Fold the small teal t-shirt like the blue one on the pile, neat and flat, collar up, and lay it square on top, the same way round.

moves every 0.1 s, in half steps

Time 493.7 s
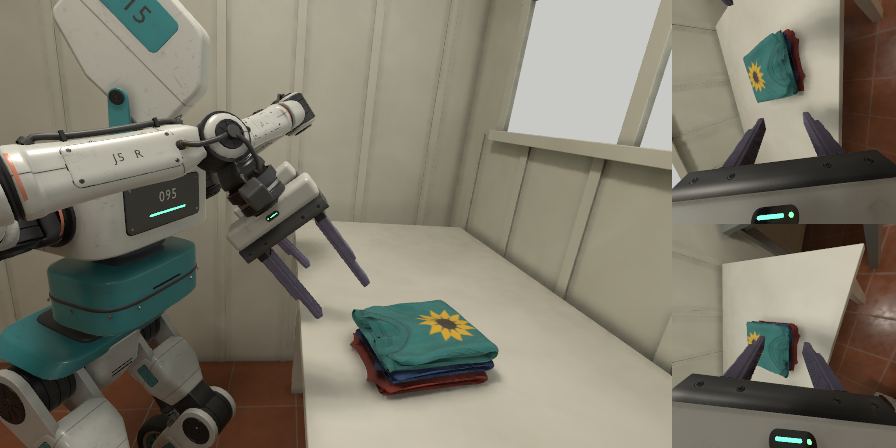C517 R509565368563578509423563490070e412529312 L500567416570571509430571490070e475506480

R506466496498502508500 L500470514500502506500
R506470498498502510500e514474518 L500474514500500506500
R508472498498502508500e514474518 L500476512500500506500
R506478498498500506500 L500478510500500506500
R504488498500500504500
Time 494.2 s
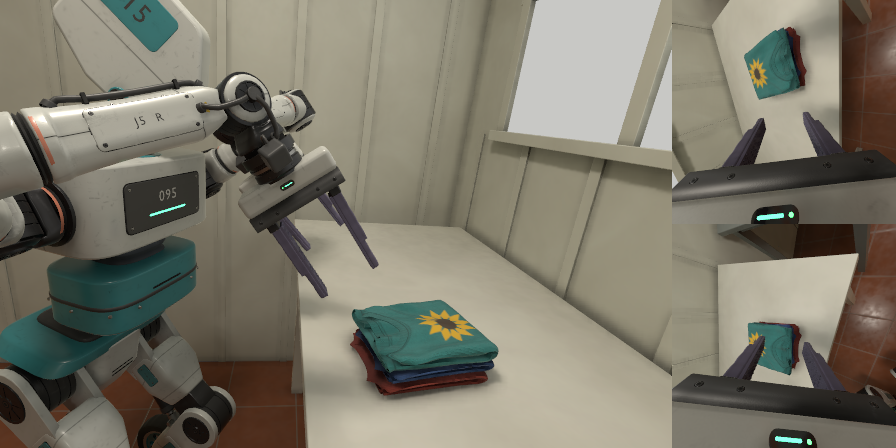C517 R510558367557582507419557489070e416523316 L500560420566575509426566491070e475504486

L500498502
hold
R500500500
hold
hold
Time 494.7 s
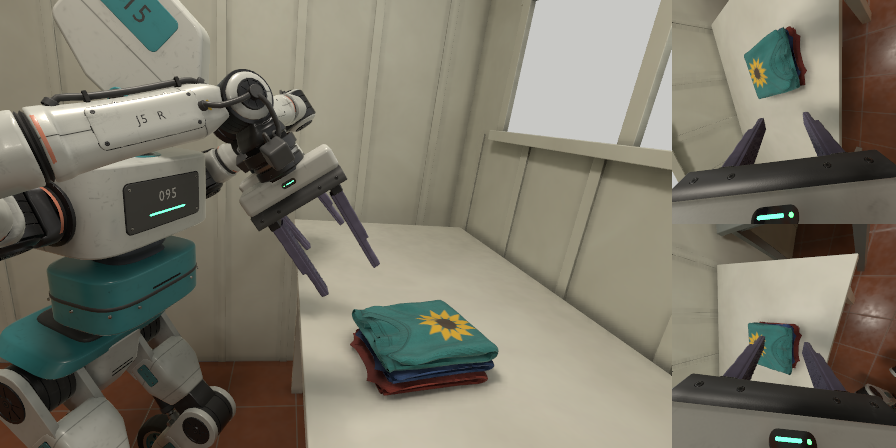C517 R510557367556582507418557490070e417523317 L500560420566575509426567491070e475504486

hold
hold
hold
hold
hold
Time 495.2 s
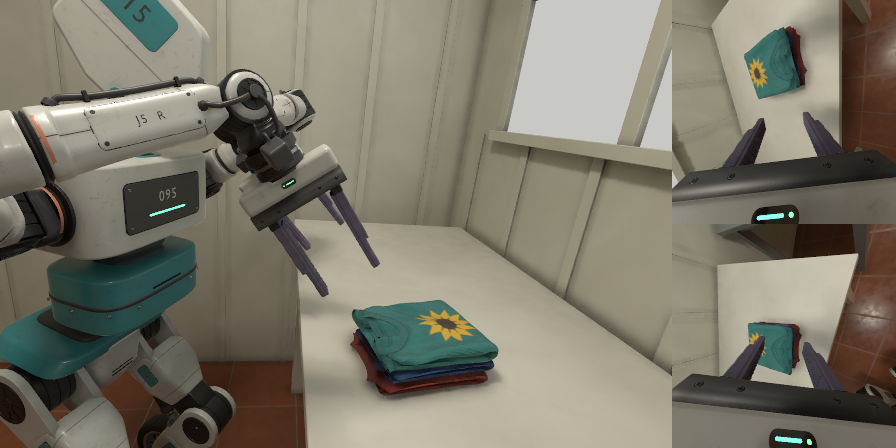C517 R510557367557582507418557490070e416523317 L500560420566575509426567491070e475504486

done
